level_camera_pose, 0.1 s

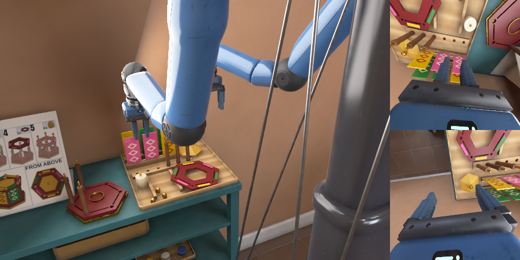R 29 446 1077, 0 100 0, -91 0 -42, 94. L -211 475 949, -7 99 16, -93 0 -37, 28. Base. Camera 1450, -2 44 90, 100 5 0
R507611519500600500409500458094 L447619487493599516407500463028 B500500500

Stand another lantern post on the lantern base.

L458621493494599516407500463028
